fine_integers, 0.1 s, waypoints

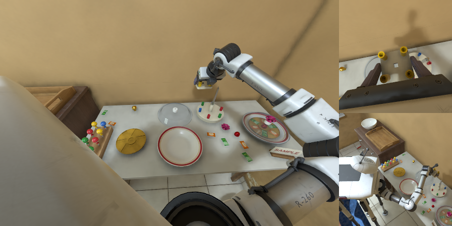R 796 202 1032, 50 40 -77, 63 -78 1, 79. Base. Head 34 44. Camera 238 46 1332, 60 40 -69, 56 -83 0
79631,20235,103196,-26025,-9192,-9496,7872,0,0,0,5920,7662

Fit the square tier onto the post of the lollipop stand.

83696,15506,102577,-26019,-9182,-9494,6873,46,20,-6,5845,7679
